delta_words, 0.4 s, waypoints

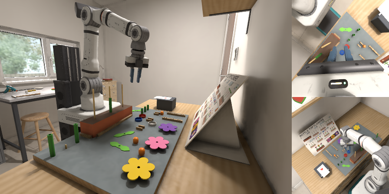R -57 62 714, -12 97 20, 93 4 38, 24. Camera 281, 0 21 98, 100 -2 0

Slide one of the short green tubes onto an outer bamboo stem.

R right 39 down 83 away 28 tipaway 9 ccw 10 tipleft 3
